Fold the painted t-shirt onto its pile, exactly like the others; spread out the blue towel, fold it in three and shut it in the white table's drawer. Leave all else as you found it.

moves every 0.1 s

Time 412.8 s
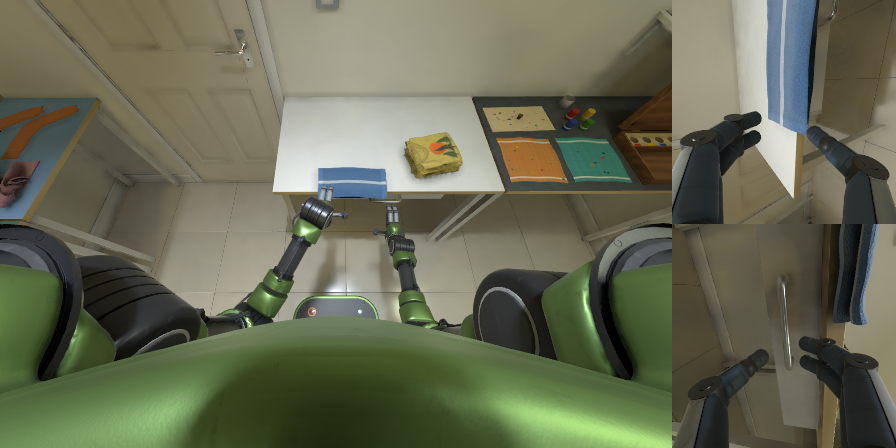C566 R561725369499519598500402519033t500474645i512524647m488524647e556654242 L494683360511553584493585447050t500534645i512467647m488467647e446655249 E500566

R500502521
R500503523
R500502523
R500502523
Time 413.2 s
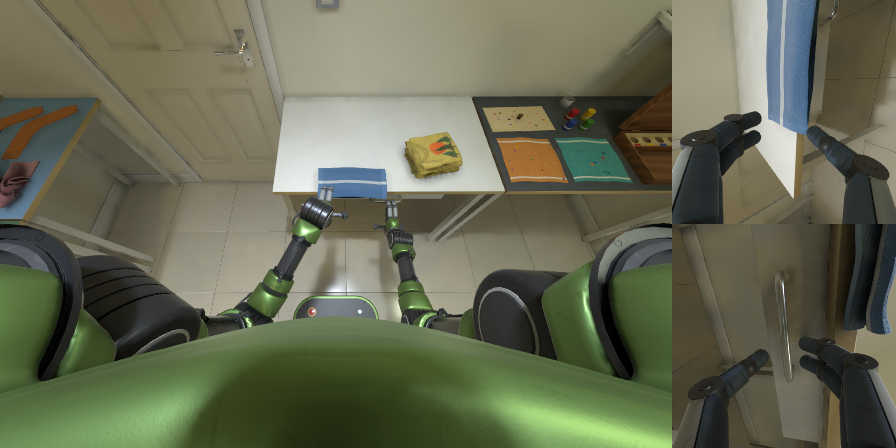C566 R561726376499519598500402519033t500474645i512524647m488524647e557655250 L494683360511553584493585447050t500534645i512467647m488467647e446655249 E500566

R499502520
R499502516
R499501511
R500500506
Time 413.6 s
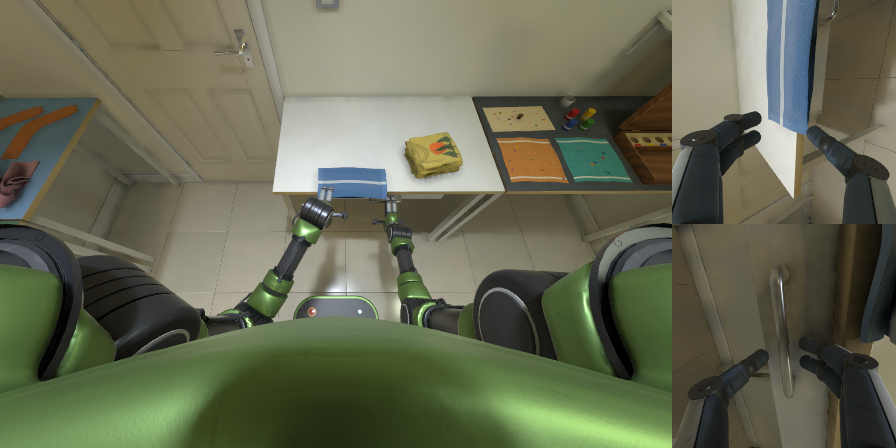C566 R561726381499519598500402519033t500474645i512524647m488524647e557654256 L494683360511553584493585447050t500534645i512467647m488467647e446655249 E500566

hold
hold
hold
Rt500504500i500496500m500496500
Rt500505500i500495500m500495500
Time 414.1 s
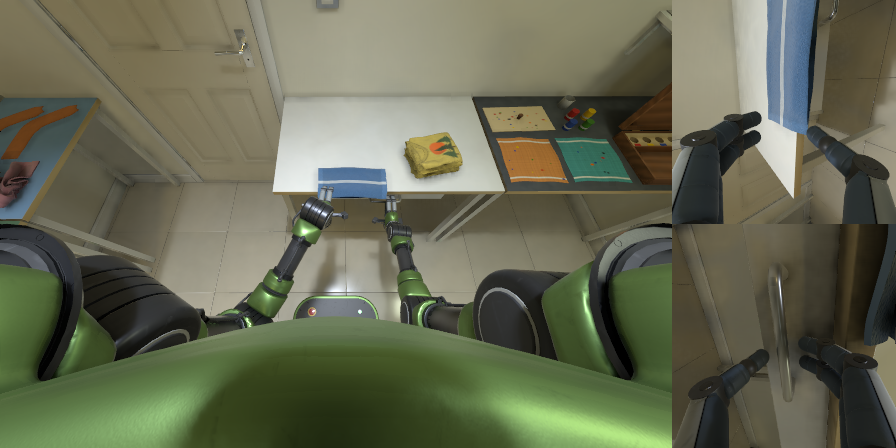C566 R561726382499519598500402519030t500476645i512523647m488523647e557654257 L494683360511553584493585447050t500534645i512467647m488467647e446655249 E500566

Rt500505500i500495500m500495500
Rt500505500i500495500m500495500
Rt500505500i500495500m500495500
Rt500505500i500495500m500495500
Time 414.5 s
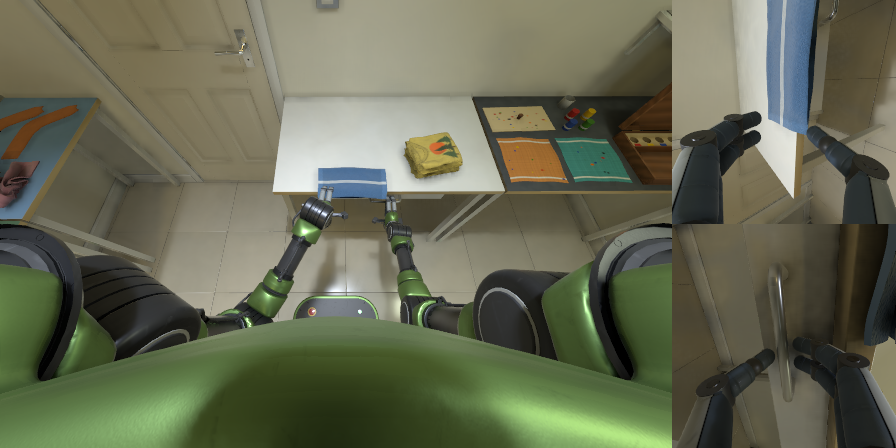C566 R561726382499519598500402519018t500482645i512517647m488517647e557654257 L494683360511553584493585447050t500534645i512467647m488467647e446655249 E500566

Rt500505500i500495500m500495500
Rt500505500i500495500m500495500
Rt500505500i500495500m500495500
Rt500505500i500495500m500495500
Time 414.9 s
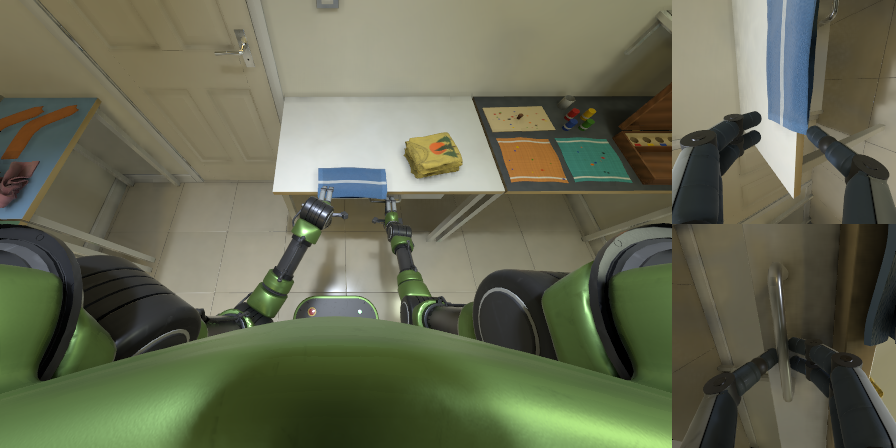C566 R561726382499519598500402519007t500488645i512512647m488512647e557654257 L494683360511553584493585447050t500534645i512467647m488467647e446655249 E500566

Rt500505500i500495500m500495500
Rt500499500i500495500m500495500
Rt500499500i500494500m500499500
Rt500507497i500496498m500496498
Rt500517492i500489494m500488494
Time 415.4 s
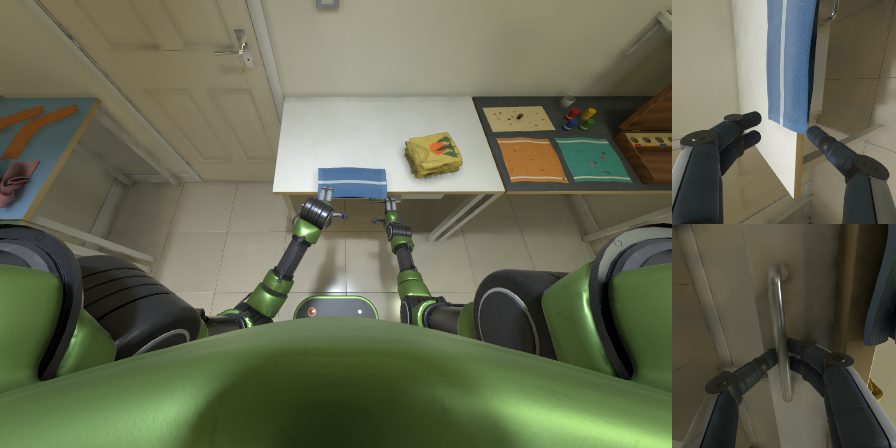C566 R561726382499519598500402519002t500489646i512507647m488508647e557654257 L494683360511553584493585447050t500534645i512467647m488467647e446655249 E500566

Rt500526486i500483490m500481490
Rt500525485i500481489m500480489
R500499495m500482490
R499498492m500484491
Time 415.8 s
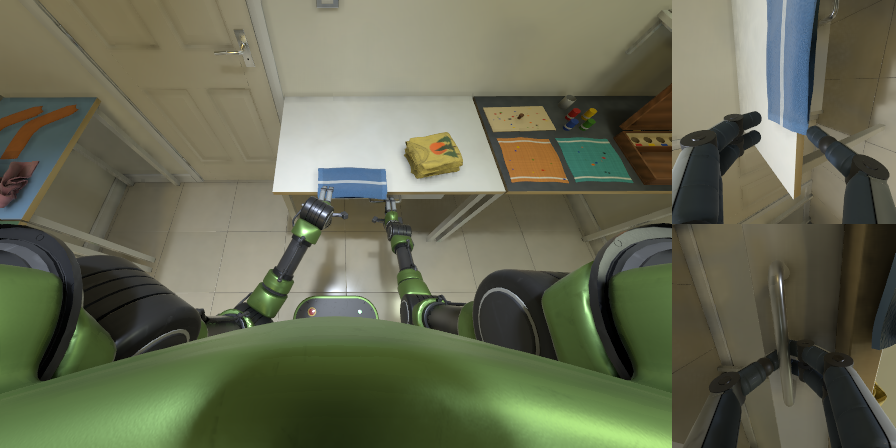C566 R561727383499519598500402519000t500495643i512503644m488503644e557654257 L493683359511553584493585447050t500534645i512467647m488467647e446655248 E500566

R499497489t500521488i500485492m500485492
R499497487
R500498485
R500498484
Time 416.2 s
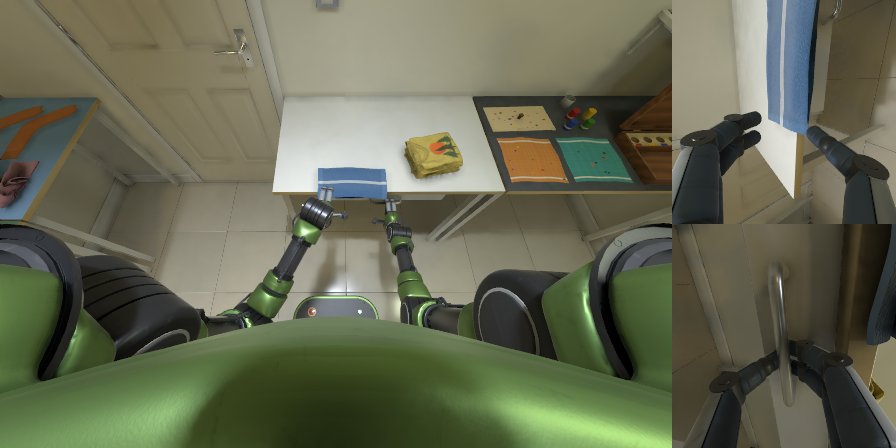C566 R561727381499519598500402519000t500495643i512503644m488503644e557654255 L493683359511553584493585447050t500534645i512467647m488467647e446655248 E500566

R500498482
R500497481
R500498479
R500498478
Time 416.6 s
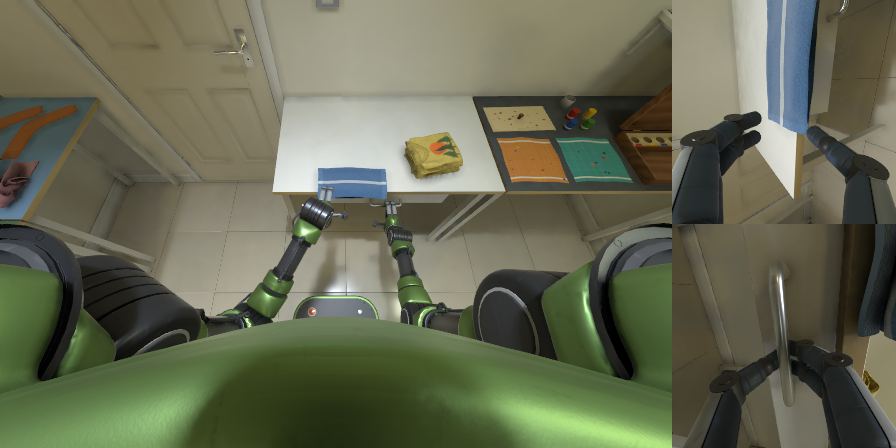C566 R561727377499519598500402519000t500495643i512503644m488503644e557655251 L494683359511553584493585447050t500534645i512467647m488467647e446655248 E500566

R500498476
R499498475
R499498474
R500498475
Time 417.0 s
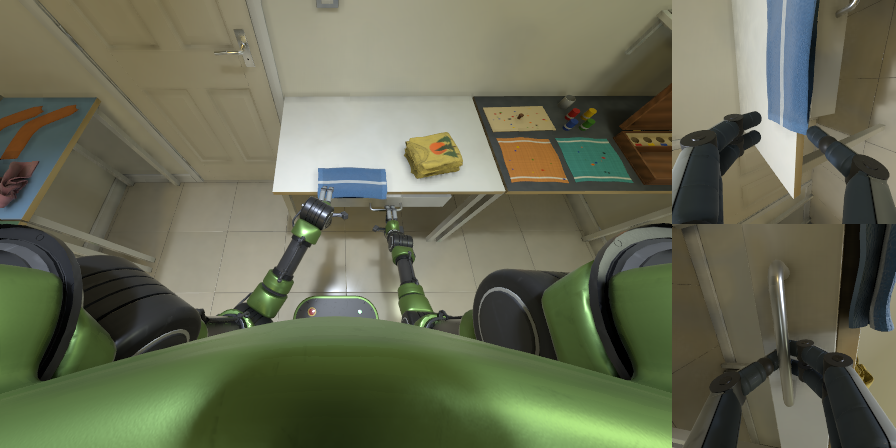C566 R561727372499519598500402519000t500495643i512503644m488503644e557654246 L494683359511553584493585447050t500534645i512467647m488467647e446655248 E500566

R500498479
hold
hold
hold
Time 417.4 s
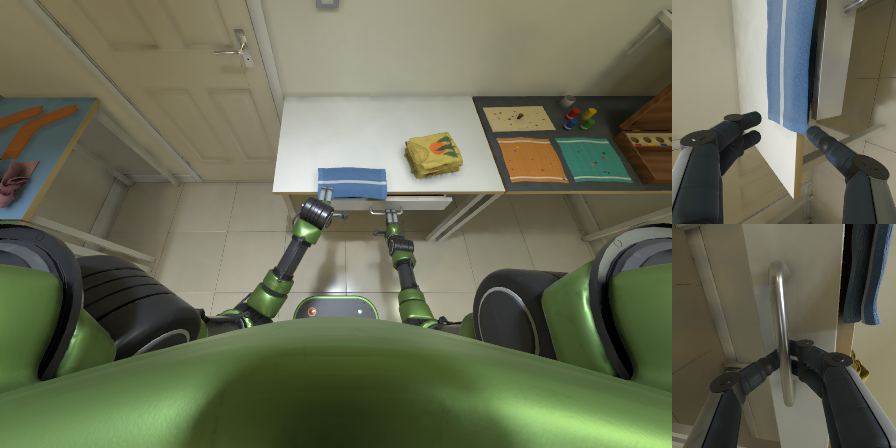C566 R561727368499519598500402519000t500495643i512503644m488503644e556654242 L494683360511553584493585447050t500534645i512467647m488467647e446655248 E500566

hold
R500498492
R500497490
R500497485
R499497481
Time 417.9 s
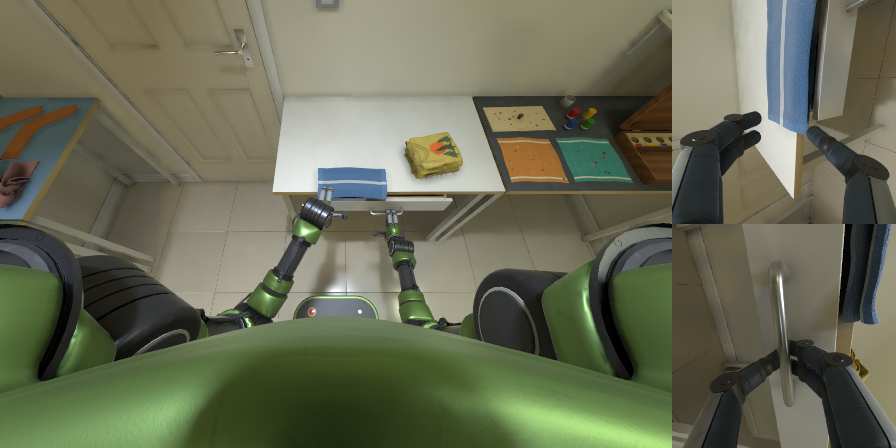C566 R561727367499519598500402519000t500495643i512503644m488503644e556654241 L494683360511553584493585447050t500534645i512467647m488467647e446655248 E500566

R499498475
R500498470
R500498466
R500498464
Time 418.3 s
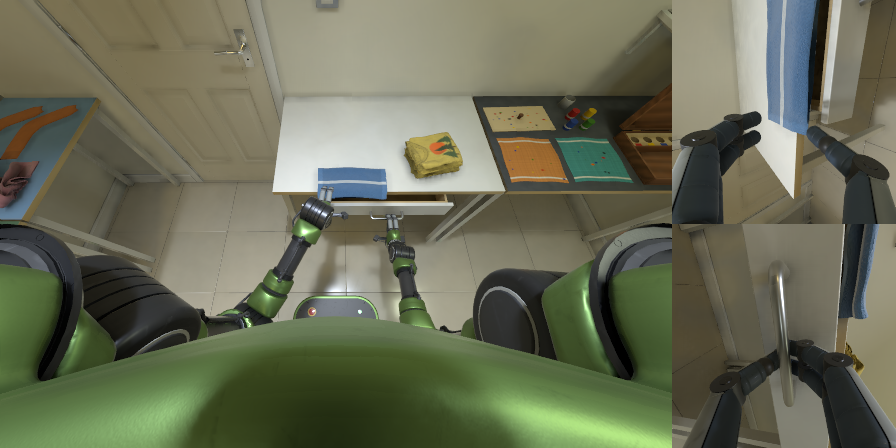C566 R561727360499519598500402519000t500495643i512503644m488503644e556653235 L493683360511553584493585447050t500534645i512467647m488467647e446655248 E500566

R499498464
R500498464
R500498464
R499498463
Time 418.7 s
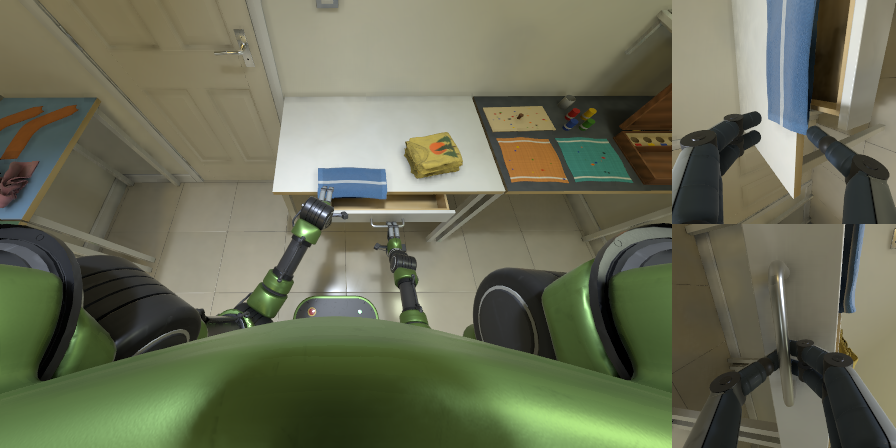C566 R561727351499519598500402519000t500495643i512503644m488503644e555652227 L493683360511553584493585447050t500534645i512467647m488467647e446655248 E500566

R499498463
R499498463
R499498464
R499498465
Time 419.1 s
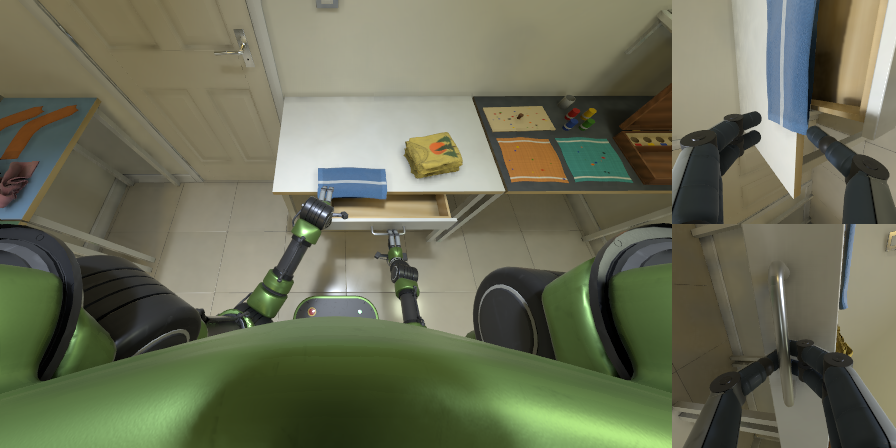C566 R561727342499519598500402519000t500495643i512503644m488503644e553650220 L493683360511553584493585447050t500534645i512467647m488467647e446655248 E500566

R499498468
R499498472
R499498477
R499498482
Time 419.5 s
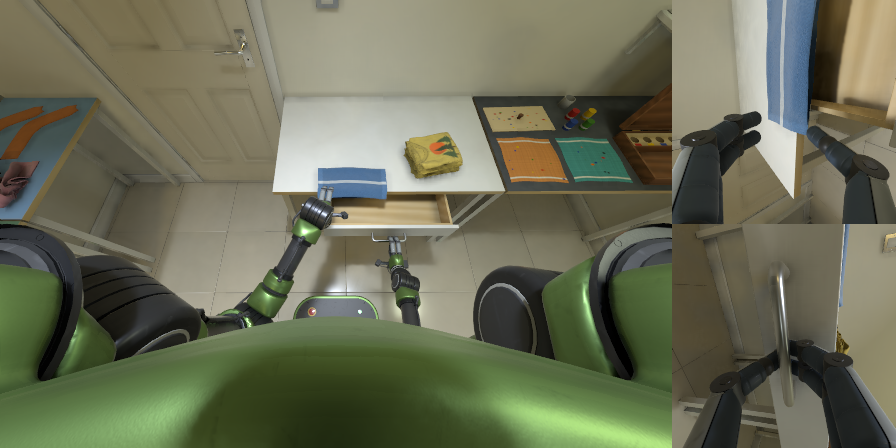C566 R561727335499519598500402519000t500495643i512503644m488503644e552648215 L493683360511553584493585447050t500534645i512467647m488467647e446655249 E500566

hold
hold
hold
hold
R499498489497500500500
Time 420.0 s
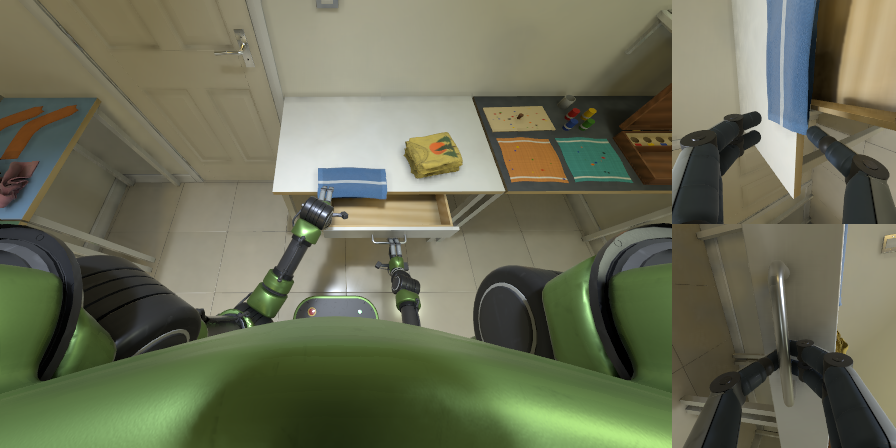C566 R561727333499519598500402519000t500495643i512503644m488503644e551647214 L493683360511553584493585447050t500534645i512467647m488467647e446655249 E500566

R499498484494501500500t500521487i500486493m500484491
R499498481491501500500
R499498479490501500500
R499498479489501500500
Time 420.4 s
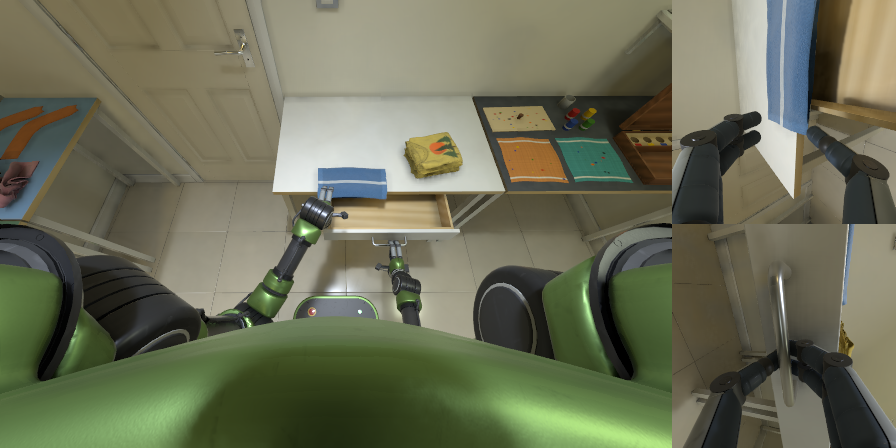C566 R561727330500526597500403526000t500495643i512503644m488503644e551646211 L493683360511553584493585447050t500534645i512467647m488467647e446655249 E500566

R499498479489501500500
R499498479489501500500
R500498479490501500500
R500498479490501500500
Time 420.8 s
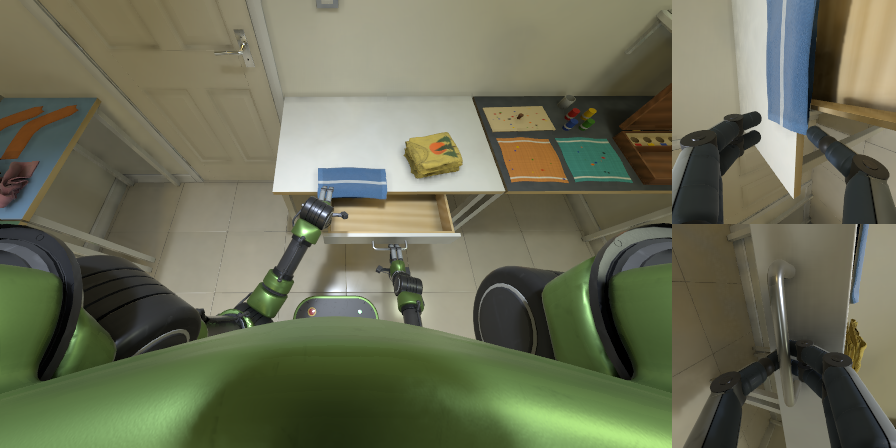C566 R561727326501537593501407537000t500496643i512503644m488503644e551644208 L493683360511553584493585447050t500534645i512467647m488467647e446655249 E500566

R500498479490501500500
R499498483492501500500
hold
hold
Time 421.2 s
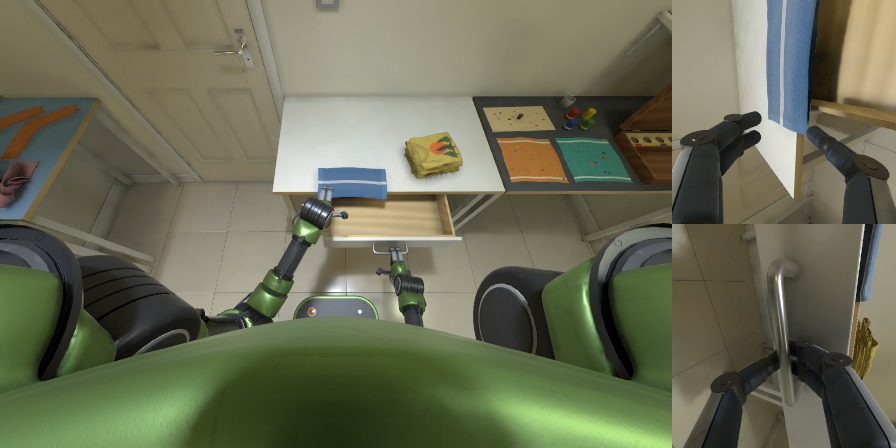C566 R561728322501544590501410544000t500496643i512502644m488503644e551643206 L494683360511553584493585447050t500534645i512467647m488467647e446655249 E500566

hold
hold
R500498488497501500500
R500497482494501500500
R500497477492501500500
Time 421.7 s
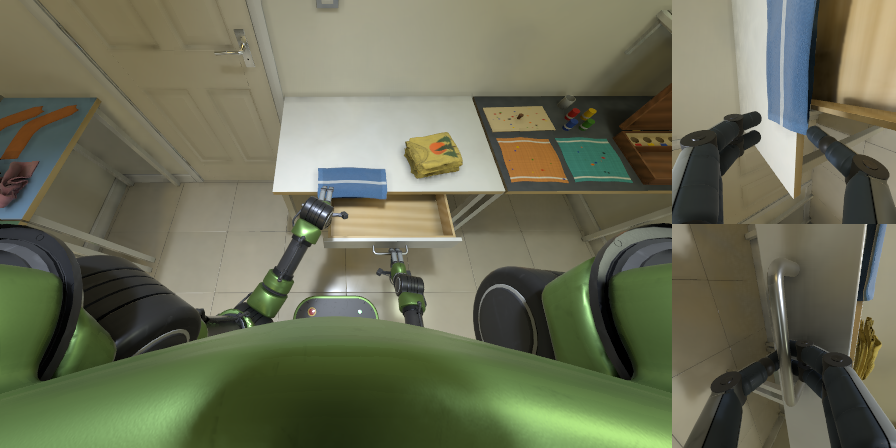C566 R561728321502547588501412547000t500496643i512502644m488503644e551643205 L494683360511553584493585447050t500534645i512467647m488467647e446655249 E500566

R499497476491501500500i500485492m500483491
R500497481
hold
hold
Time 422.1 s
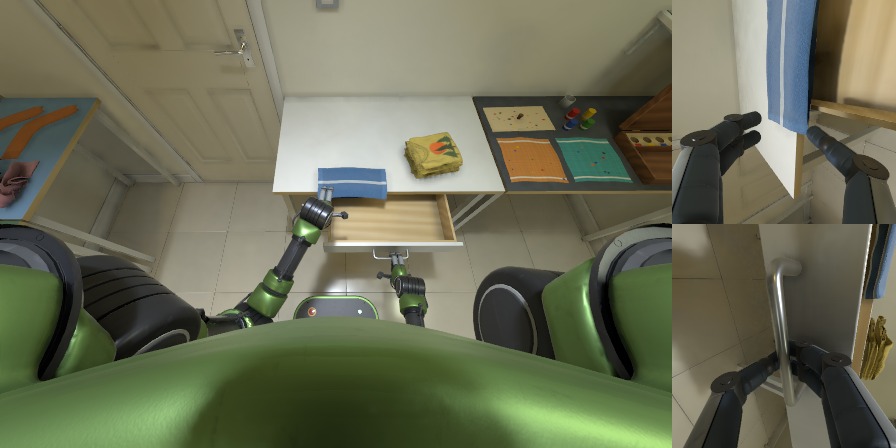C566 R561728317503553584501416553000t500496643i512502644m488503644e551642203 L494683360511553584493585447050t500534645i512467647m488467647e446655249 E500566

R499497492499500500500
hold
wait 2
R499498488497501500500
R499498483495501501500
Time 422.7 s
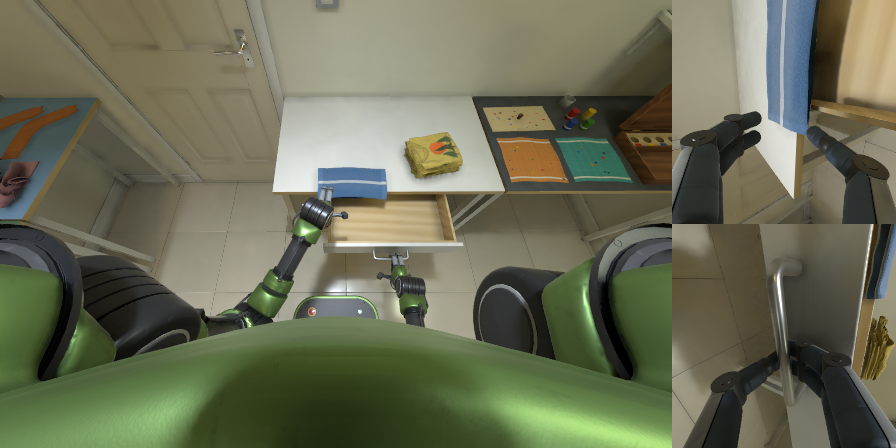C566 R561728316503554584501416554000t500496643i512502644m488503644e551642203 L493683360511553584493585447050t500534645i512467647m488467647e446655249 E500566

R500497479493501501500
R500497477492501501500
R499497481
hold
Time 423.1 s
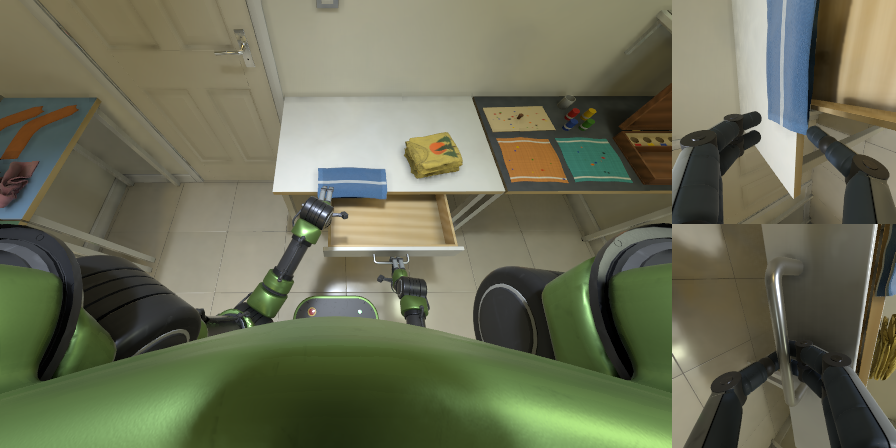C566 R561728311503560580503420560000t500496643i512502644m488503644e551641201 L494683360511553584493585447050t500534645i512467647m488467647e446655249 E500566

hold
Rt500520488
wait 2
R500497489498500500500
R500497484496500500500
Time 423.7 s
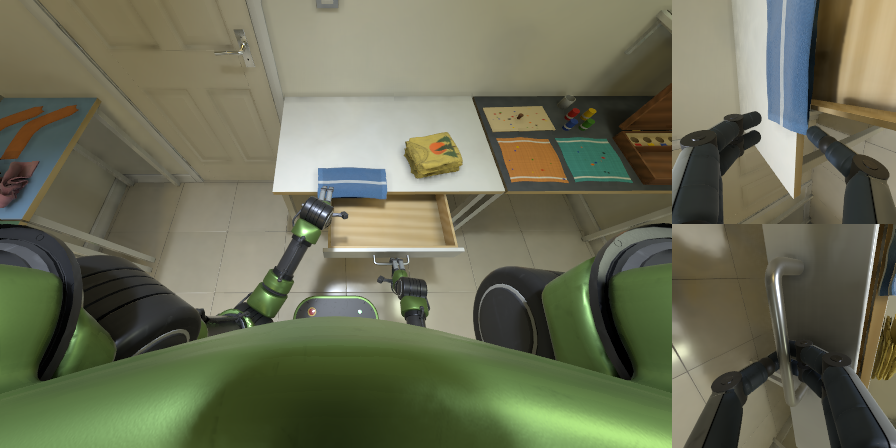C566 R561728310503561579503421561000t500497643i512502644m488503645e550640201 L493683360511553584493585447050t500534645i512467647m488467647e446655249 E500566

R499497480494500500500
R499497479494500500500
R499497482495500500500
hold
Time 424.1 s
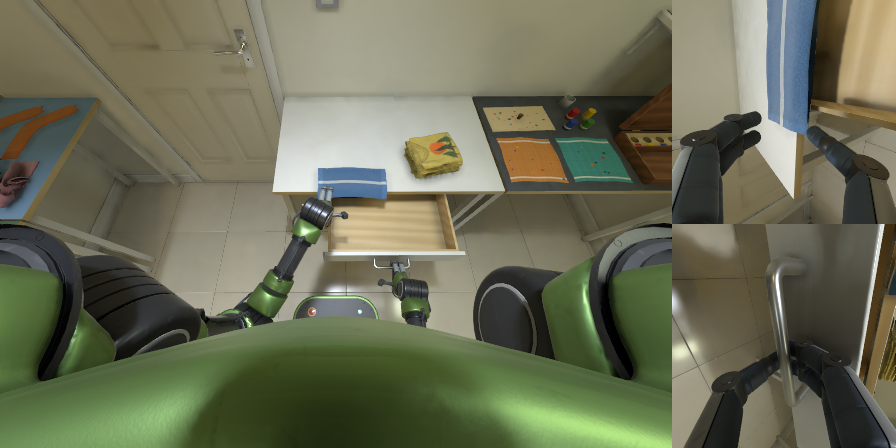C566 R561728306503566575503425566000t500497643i512502644m488503645e550639199 L493683360511553584493585447050t500534645i512467647m488467647e446655249 E500566

hold
Rm500483490
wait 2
R500497495t500510495i500492497m500491496
R500497496t500499500i500499500m500499500
Rt500499500i500501500m500501500
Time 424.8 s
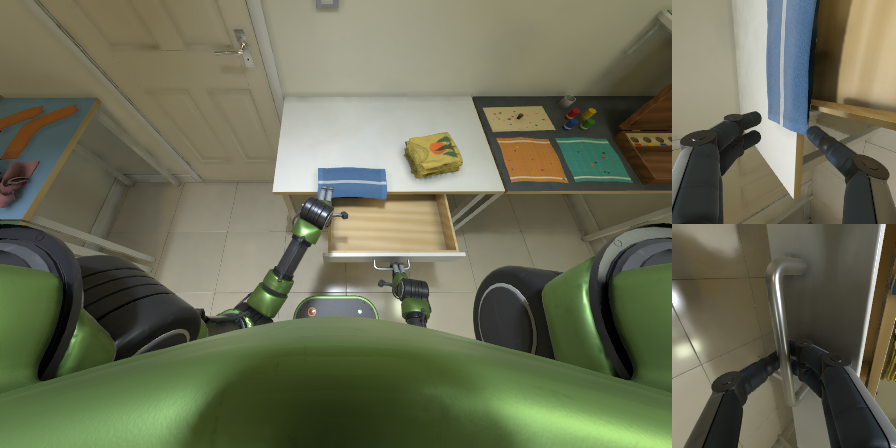C566 R561728306503567574502425567000t500496644i512503645m488504645e550639199 L494683360511553584493585447050t500534645i512467647m488467647e446655249 E500566

Rt500498499i500502499m500502499
Rt500497499i500503499m500503499
Rt500492500i500509500m500508500
Rt500483501i500517500m500516500
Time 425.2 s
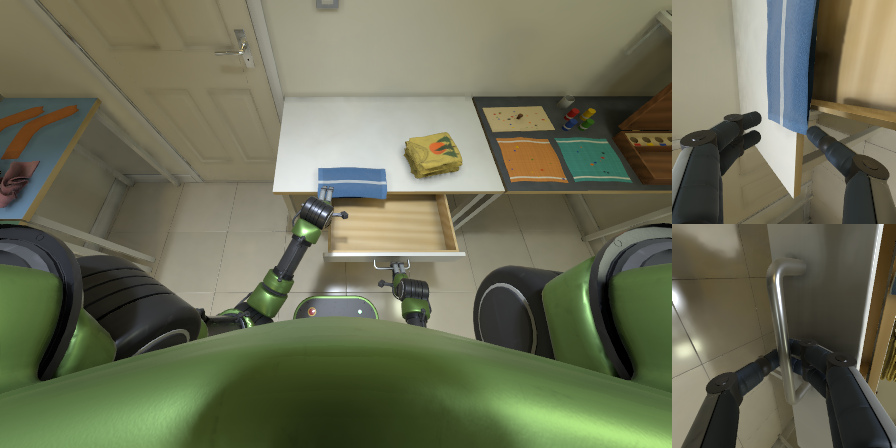C566 R561728306503567574503426567000t500491643i512507645m488509645e550639199 L494683360511553584493585447050t500534645i512467647m488467647e446655249 E500566

Rt500491502i500512501m500510501
R500498498t500489502i500513501m500512501
R500497496499500500500i500506501m500506501
R500493493
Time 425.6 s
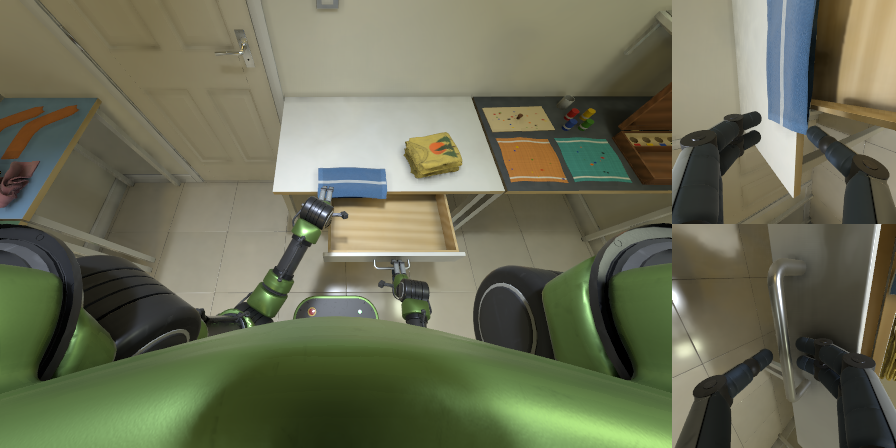C566 R562727305503567574503426567027t500478645i512522646m488522646e549639199 L494683360511553584493585447050t500534645i512467647m488467647e446655250 E500566

R500488490498500500500m500501500
R500482490498500500500
R499476492498500500500
R499469496498500500500
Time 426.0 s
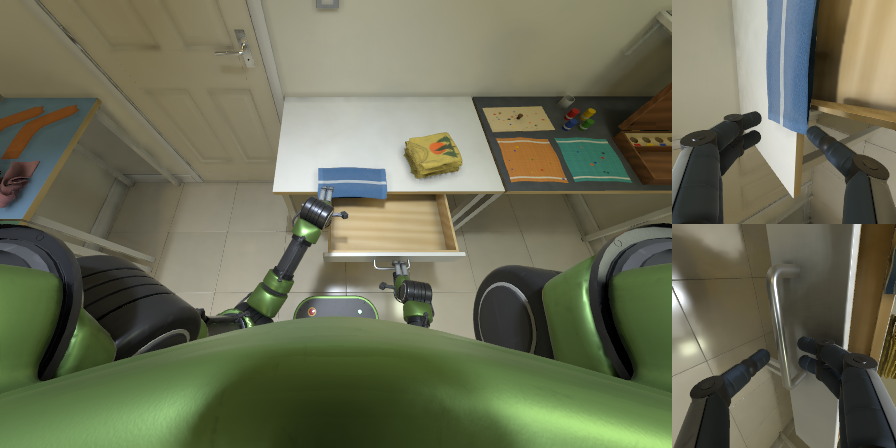C566 R562723302503569573503427569030t500476646i512523646m488523646e548636196 L494683360511553584493585447050t500534645i512467647m488467647e446655250 E500566

R498462499
R497457503
R496456505500499500500
R497462506
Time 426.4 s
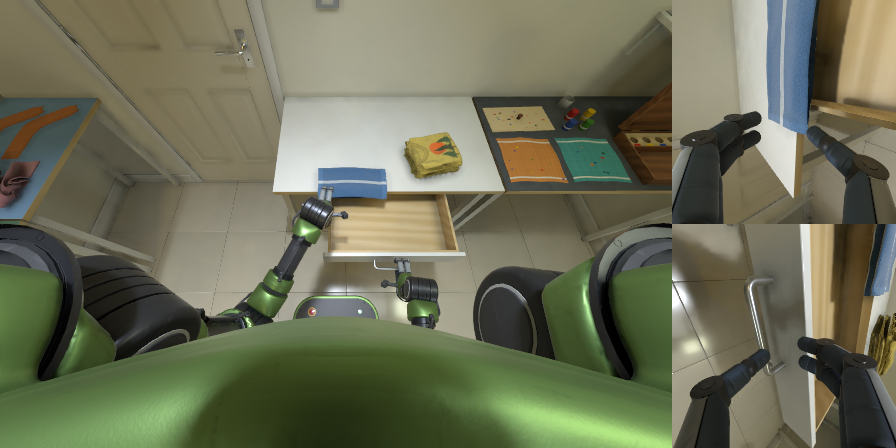C566 R561711302503570572503428570030t500476646i512523646m488523646e550634193 L494683360511553584493585447050t500534645i512467647m488467647e446655249 E500566

R497471506
R498482504
R499491502
hold
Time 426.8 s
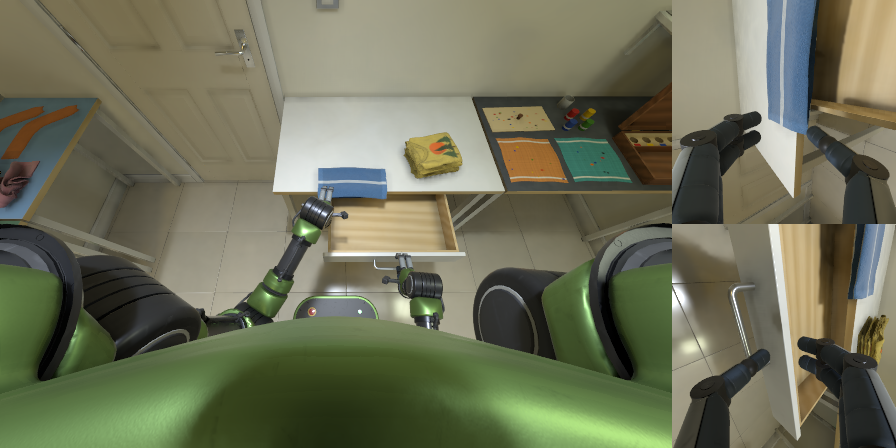C566 R560703304502569572502428569030t500476646i512523646m488523646e551634192 L494683360511553584493585447050t500534645i512467647m488467647e446655249 E500566

hold
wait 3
R500501500
hold
hold
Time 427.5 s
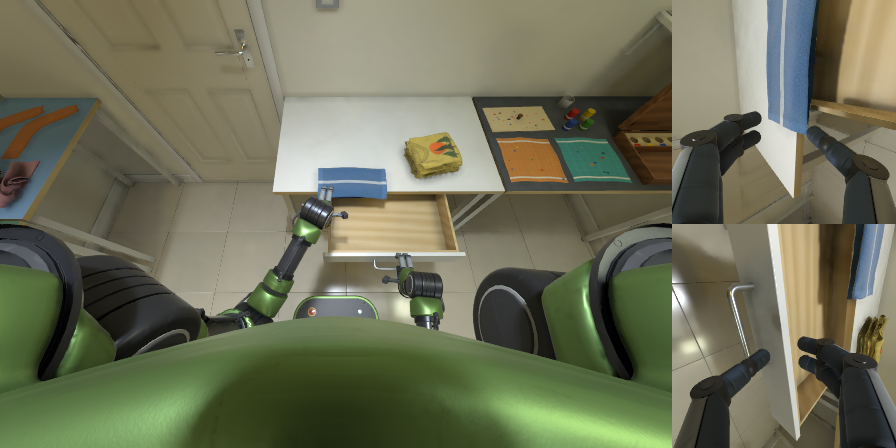C566 R560703304502569572502428569030t500476646i512523646m488523646e551634192 L494683360511553584493585447050t500534645i512467647m488467647e446655250 E500566

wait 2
R500498501t500491500i500509500m500508500 L499500499t500503500i500497500m500497500
R500495502501500500500t500487500i500513500m500513500 L499500499501500500500
R499491504502500500500 L498502500502500500500
R498487506504500500500m500507500 L497504500503500500500
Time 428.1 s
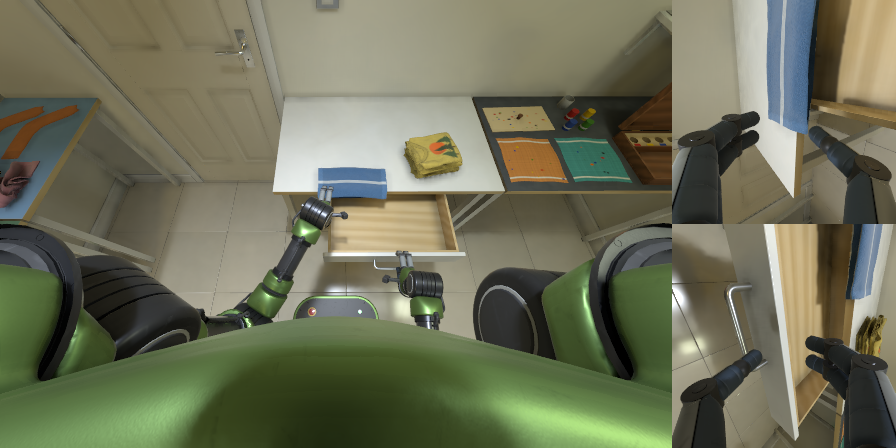C566 R560702305502569572502427569051t500465646i512533646m488533647e551634192 L493683360511552584493585448054t500536645i512465647m488465647e446655249 E500566

R497483511505499500500 L495506500503500499500
R496480516507499500500 L494508500504500499500
R494481523507499500500 L494509500504499499500
R493484527508499500500 L494510500505499499500
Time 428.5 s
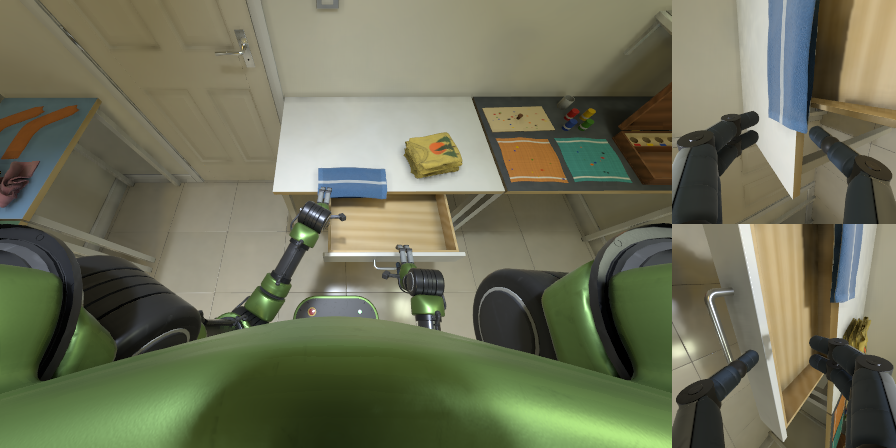C565 R559697309501564577502423564055t500463646i512536646m488535647e553634193 L492685361512549586494587451055t500537645i512465647m488464647e445655247 E500566

R492490533509499500500 L494511500505499500500
R491495537511499500500 L495512501505500500500
R489500545512498500500 L495512501505500500500
R486504552514498500500 L496512501505500499500
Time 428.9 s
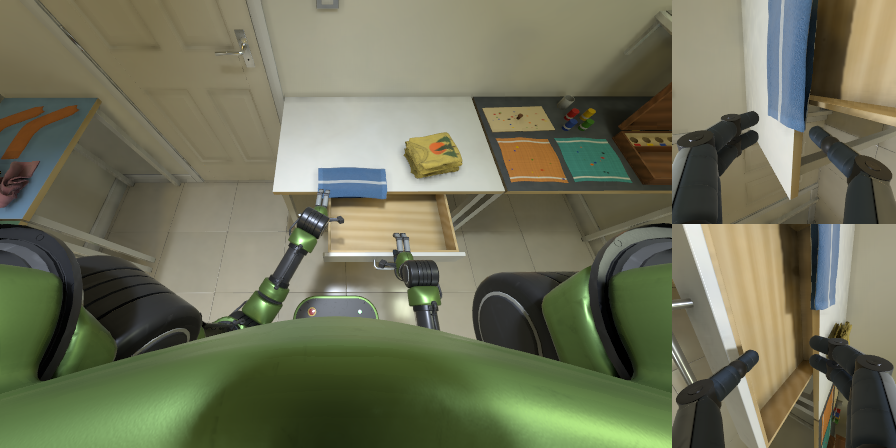C566 R556694321501556583501417556055t500463646i512536646m488535647e558639199 L490689361511544589494590456055t500537645i512465647m488464647e443654244 E500566

R485507560514498500500 L497513501505500499500
R484509562515498500500 L497513501505500499500
R486510559514498500500 L497514501505500499500
R488511553513498500500 L498514501506500499500
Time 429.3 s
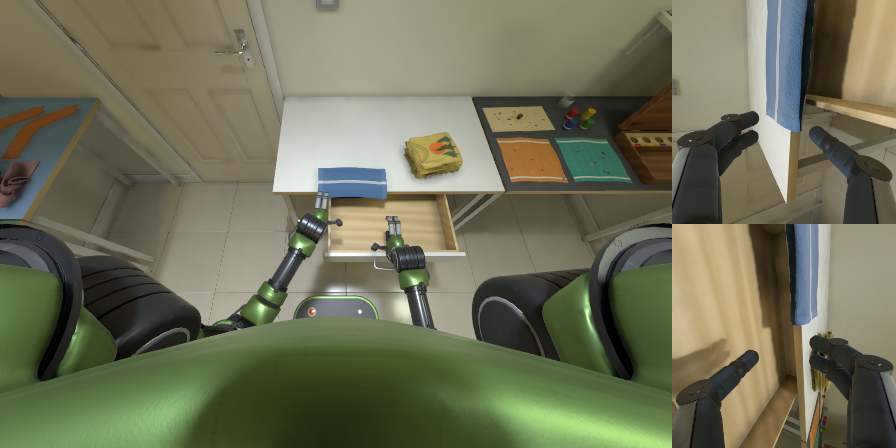C566 R552697340499542591500409542055t500463646i512536646m488535647e561646211 L489693361512539591495592461055t500537645i512465647m488464647e442654242 E500566

R491510546510498500500 L498515501506500499500
R493510540508499500500 L499515502506499499500
R494511535506499500500 L499516503505499500500
R495512532505499500500 L499516503505499500500
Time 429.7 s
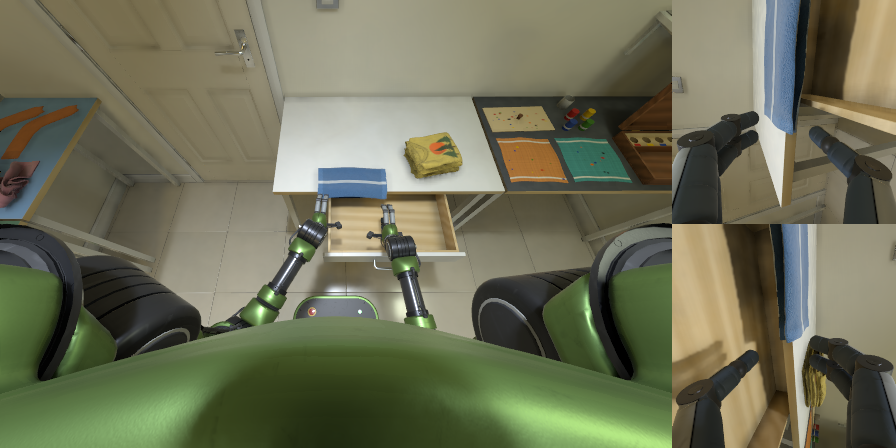C566 R549699352497533594499406533055t500463646i512536646m488535647e560650222 L489697362512534593496594466055t500537645i512465647m488464647e441654241 E500566

R496512528505499500500 L499516504505500499500
R497512525504499500500 L500516503505500499500
R498511519504499500500 L500515503505500499500
R498510514 L500512502
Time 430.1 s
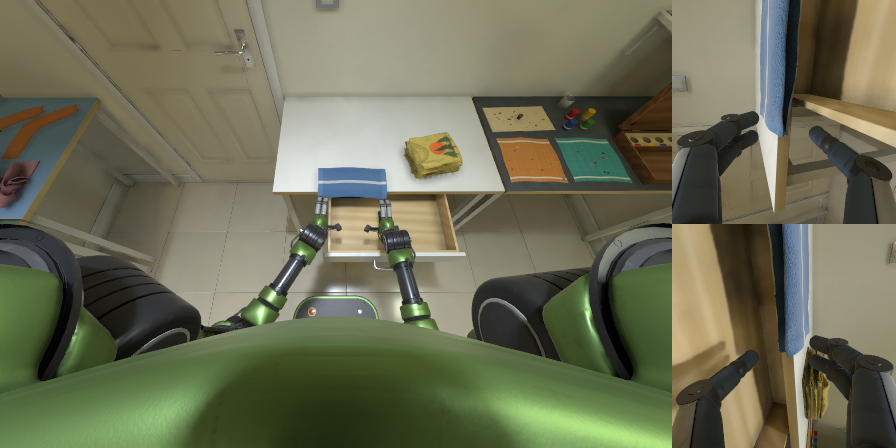C566 R548704362496528596499404528055t500463646i512536646m488535647e559652230 L489703364511528595497596472055t500537645i512465647m488464647e442654241 E500566

R499507509503500500500 L500509501503500500500
L500506501
R500502502
hold
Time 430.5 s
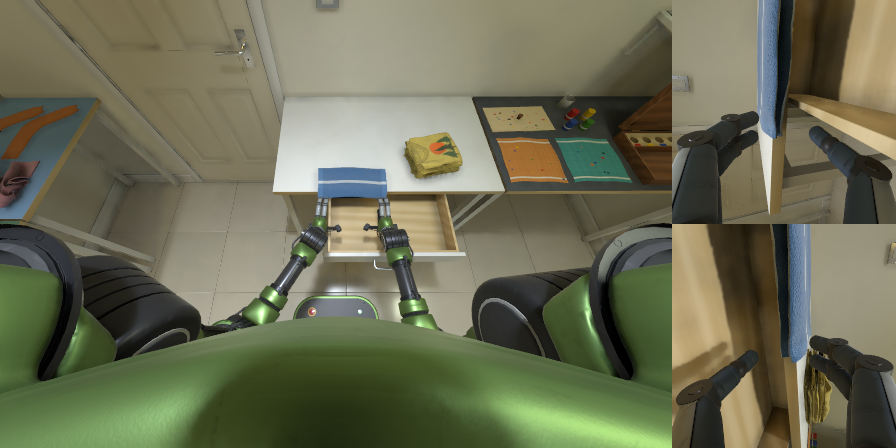C566 R548706365496526597499403526055t500463646i512536646m488535647e559653232 L489706364511526596497597474055t500537645i512465647m488464647e442654242 E500566

hold
hold
R500500502 L500499502
R500500505 L500499505
R500499512 L499500512
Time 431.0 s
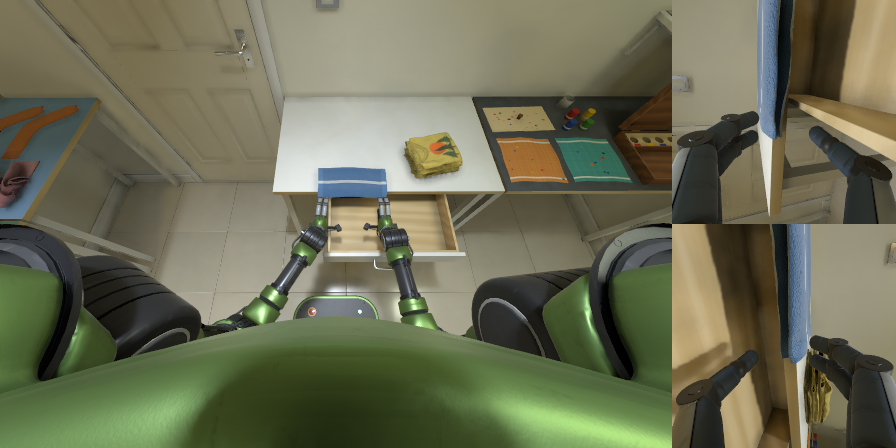C566 R548706365496526597499403526055t500463646i512536646m488535647e559653233 L489706365511526596497597474055t500537645i512465647m488464647e442654243 E500566

R500499518 L499500518
R500499522 L499500523
R500499525 L500500525
R500500525 L500499525
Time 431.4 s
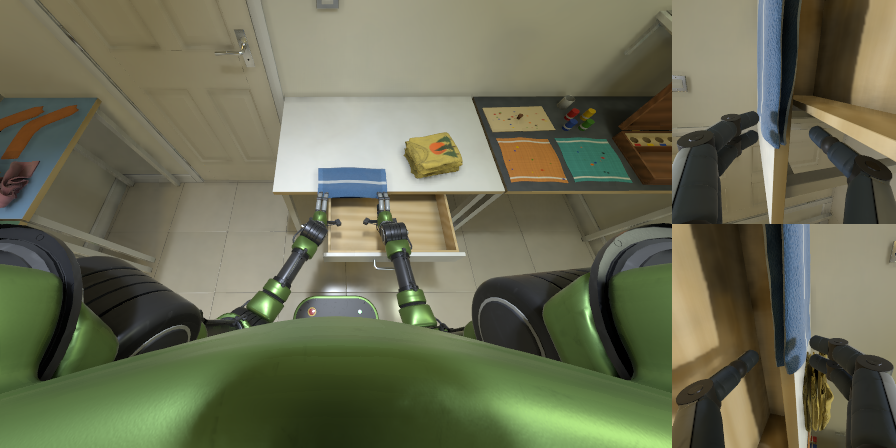C566 R548706372496526597499403526055t500463646i512536646m488535647e558654239 L489706371511526596497597474055t500537645i512465647m488464647e445655247 E500566

R499499524 L500499524
R499500520 L500499519
R499500514 L500499514
R500499508
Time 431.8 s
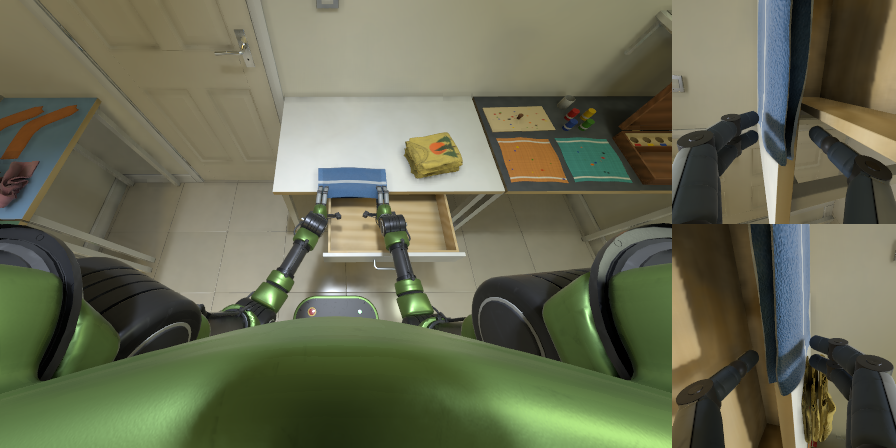C566 R547706379496526597499403526055t500463646i512536646m488535647e557654246 L489706378511526596497597474055t500537645i512465647m488464647e448655253 E500566

R500499503 L500499504
hold
Rt500504500i500496500m500496500 Lt500496500i500505500m500504500
R500499499t500505500i500495500m500495500 L500499499t500495500m500505500
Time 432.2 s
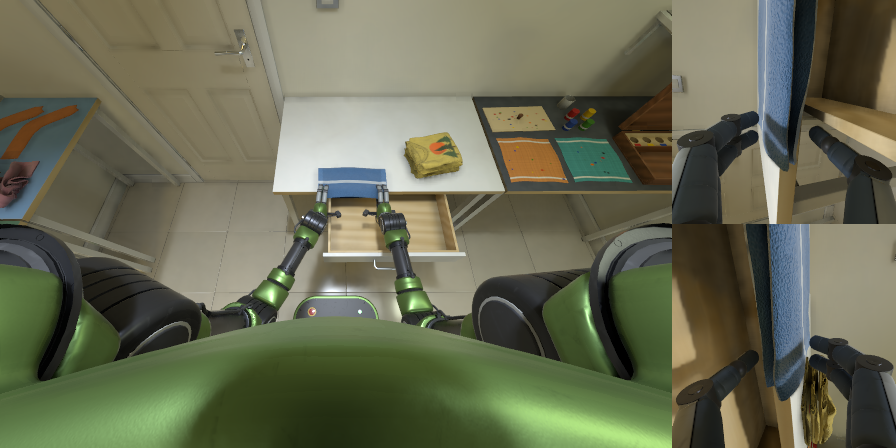C566 R547706380496526597499403526055t500463646i512536646m488535647e557655247 L489706379511526596497597474055t500537645i512465647m488465647e448654254 E500566

Rt500505500m500495500 Lt500495500i500505500m500505500
Rt500505500i500495500m500495500 Lt500495500i500506500m500505500
Rt500505500i500496500m500495500 Lt500495500i500506500m500505500
Rt500505500i500496500m500495500 Lt500495500i500506500m500505500
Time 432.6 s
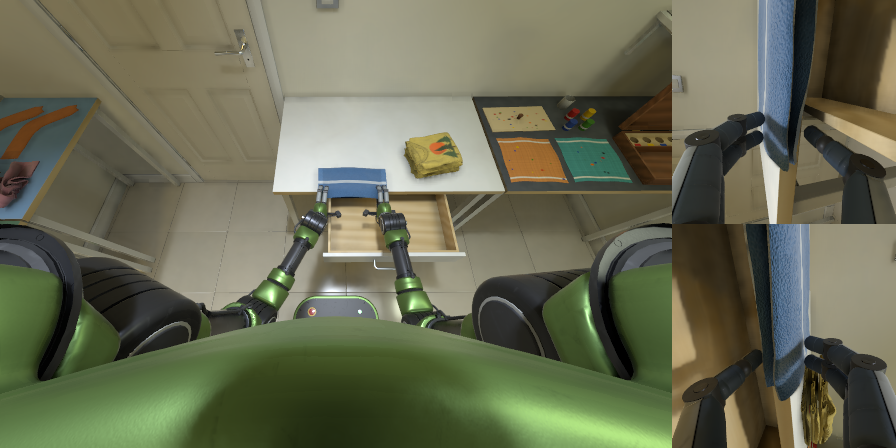C566 R548706380496526597499403526043t500470646i512530646m488529647e557655247 L489706379511526596497597474041t500530646i512472647m488471647e448654254 E500566

Rt500505500i500496500m500495500 Lt500495500i500506500m500505500
Rt500505500i500496500m500495500 Lt500495500i500506500m500505500
Rt500505500i500496500m500495500 Lt500495500i500506500m500505500
Rt500505500i500496500m500495500 Lt500495500i500506500m500505500
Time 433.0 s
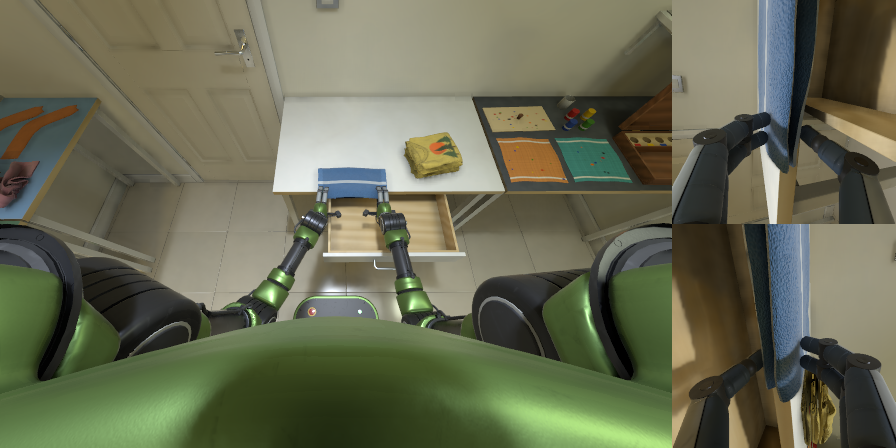C566 R548706380496526597499403526032t500476646i512525646m488524647e557655247 L489706379511526596497597474030t500524645i512478647m488476647e448654254 E500566

Rt500505500i500496500m500495500 Lt500495500i500506499m500505500
Rt500505500i500496501m500494500 Lt500495500i500507499m500505500
R500499499t500505500i500496501m500494500 Lt500495500i500507499m500506500
Rt500505500i500495500m500494499 Lt500495500m500506500
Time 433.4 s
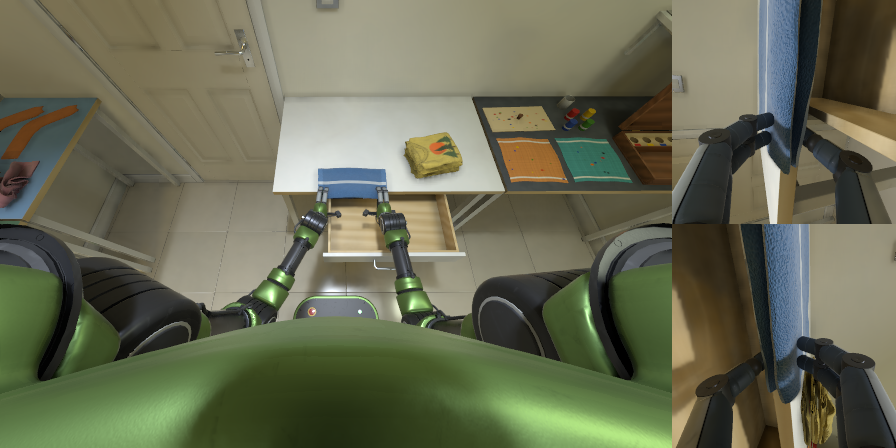C566 R548706380496526597499403526024t500481646i512522647m488521647e557655247 L489706379511526596497597474021t500519646i512482647m488480647e448655254 E500566

Rt500506500i500494500m500493499 Lt500495500i500507499m500507499
Rt500506500i500493499m500493499 Lt500495500i500507499m500507499
Rt500506499m500493499 Lt500494500i500507499m500508499
Rt500507499i500493499m500492499 Lt500494500i500502499
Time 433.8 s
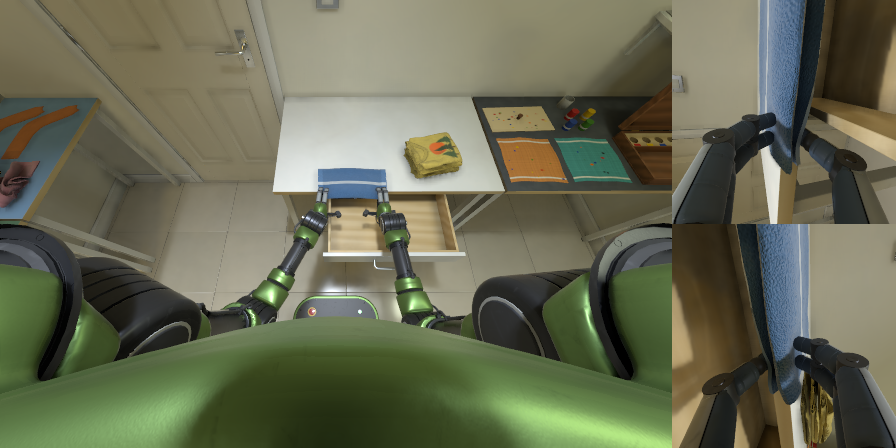C565 R548706380496526597499403526015t500486646i512518647m488518648e557655247 L489705379511526596497597474015t500515646i512484648m488483648e448655254 E500566

Rt500507499i500493499m500497498 Lt500493499m500503499
Ri500493499 Lt500493499
Rt500506500i500497499 L500500501t500492499
Rt500506499m500497499
Rt500507499m500498499 Lt500493499
Rt500508499 Lt500492499
